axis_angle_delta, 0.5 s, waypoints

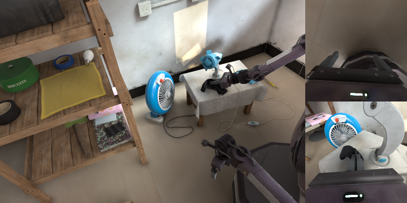R 636 -347 349, 86 14 -49, 16 -99 0, 4. L 322 134 309, 0 0 -100, 0 -100 0, 110. Base. Camera 171 619 1285, 52 -47 -71, -75 -65 -13

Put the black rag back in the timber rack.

right position: 3.6 -0.9 0.0; rotation: -0.37 0.89 -0.26 0.5; gripper: 0.1
left position: 0.0 0.0 0.0; rotation: -0.25 0.97 0.05 0.1
base: 0.0 0.0 0.0
